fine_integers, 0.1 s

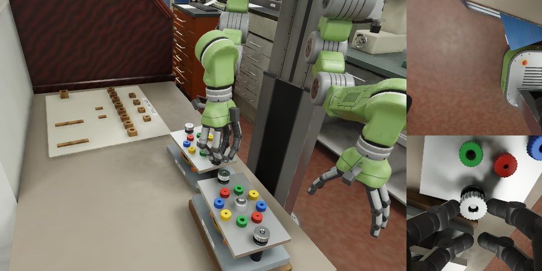R 489 196 102, -3 19 -98, -99 -13 0, 23, tips 18 -20 147, 18 19 147, -18 11 144, -18 -9 143. L 358 468 72, 0 0 -100, 0 -100 0, 126, tips 18 74 147, 18 -74 147, -18 -74 147, -18 74 147. Base. Camera 914 590 520, -57 -63 -53, -77 64 7
48886,19618,10181,-22620,19855,2232,2307,1805,-1985,14664,1842,1922,14651,-1842,1066,14361,-1842,-857,14323,35795,46799,7202,31388,7,-40,12610,1844,7400,14657,1842,-7408,14654,-1842,-7408,14653,-1842,7408,14653,0,0,0

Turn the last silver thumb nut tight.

49783,19387,10091,-16647,24684,1552,842,1805,-1685,14564,1842,1622,14551,-1842,1598,14587,-1842,-1458,14523,35793,46738,7237,31397,7,-25,12610,1844,7400,14657,1842,-7408,14653,-1842,-7408,14653,-1842,7408,14653,4,-6,-2
